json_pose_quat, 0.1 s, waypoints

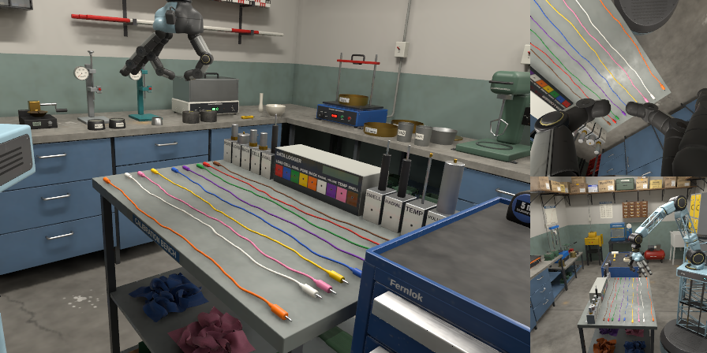R 569 -290 1164, 0 0 -100, 10 100 0, 22, tips 0 -24 158, 30 125 157, 0 21 160, -30 125 157. Base. Camera -483 -454 1242, 95 -6 -29, -4 -100 6
{"arm": {"position": [0.569, -0.290, 1.164], "rotation": [0.000, -0.050, -0.999, -0.001], "gripper": 0.022, "thumb": [0.000, -0.024, 0.158], "index": [0.030, 0.125, 0.157], "middle": [0.000, 0.021, 0.160], "ring": [-0.030, 0.125, 0.157]}, "base": [0.000, 0.000, 0.000]}

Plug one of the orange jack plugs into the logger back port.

{"arm": {"position": [0.569, -0.291, 1.163], "gripper": 0.023}, "base": [0.011, -0.001, -0.119]}
